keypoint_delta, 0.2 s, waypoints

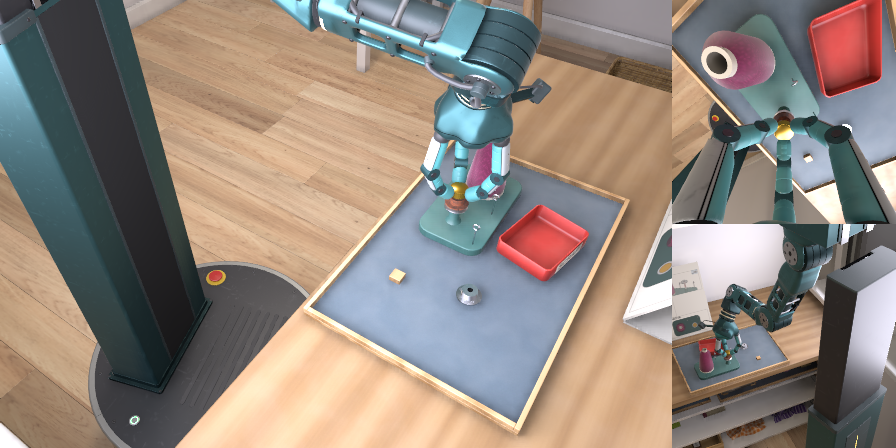R 160 514 570, 0 100 0, -12 0 -99, 19, tips 0 -18 153, 15 9 153, -15 9 152. Base. Camera 1368, 0 72 70, 100 1 0

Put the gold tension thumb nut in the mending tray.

R501499501485500483510500514t500510496i486491492m511494494 B500500500
